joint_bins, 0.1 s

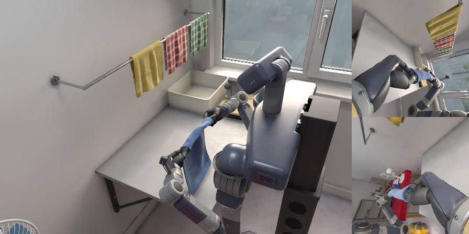R joints 80 15 -39 121 -79 103 -122, 331 -161 1045, -19 98 4, 92 19 -34, 0, tips 26 44 122, 16 55 124, 6 45 63, -10 43 56, -22 42 51. L joints 87 9 -66 130 -93 90 -119, 333 65 1045, -21 -98 4, -92 21 34, 0, tips 24 -43 122, 16 -56 124, 6 -45 63, -10 -43 56, -22 -42 51. Torso joints 520. Base. Camera -113 825 1808, 44 -70 -56, -87 -49 -7

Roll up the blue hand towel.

123 132 126 123 123 124 126 0 128 128 128 128 128 128 128 128 128 128 128 128 128 128 128 120 135 129 121 128 119 126 0 128 128 128 128 128 128 128 128 128 128 128 128 128 128 128 128 128 128 128
